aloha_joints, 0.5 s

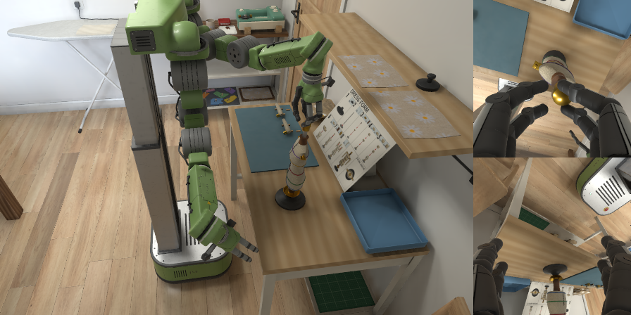R joints 89 -6 84 11 146 144 -91, 177 -569 121, 36 37 -86, -64 76 6, 126, tips 18 -74 147, 18 74 147, -18 74 147, -18 -74 147. L joints -54 82 4 30 67 -158 -133, 456 -309 398, 2 1 -100, 26 -97 -1, 11, tips 20 14 143, 18 -13 143, -18 -13 143, -18 20 146. Torso joints 758. Base. Camera 84 -1189 1049, 11 74 -67, 99 -15 1
[-0.936, 1.431, 0.078, 0.527, 1.178, -2.754, -2.330, 0.08, 0.020, 0.014, 0.143, 0.018, -0.013, 0.143, -0.018, -0.013, 0.143, -0.018, 0.020, 0.146, 1.558, -0.100, 1.462, 0.199, 2.552, 2.507, -1.589, 1.00, 0.018, -0.074, 0.147, 0.018, 0.074, 0.147, -0.018, 0.074, 0.147, -0.018, -0.074, 0.147, 0.758, 0.000, 0.000, 0.000]

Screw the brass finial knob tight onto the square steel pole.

[-0.856, 1.225, 0.456, 0.226, 0.869, -2.533, -1.855, 0.23, 0.018, 0.023, 0.146, 0.018, -0.023, 0.146, -0.018, -0.022, 0.146, -0.018, 0.022, 0.146, 1.557, -0.095, 1.444, 0.216, 2.546, 2.517, -1.593, 1.00, 0.018, -0.074, 0.147, 0.018, 0.074, 0.147, -0.018, 0.074, 0.147, -0.018, -0.074, 0.147, 0.759, 0.000, 0.000, 0.000]
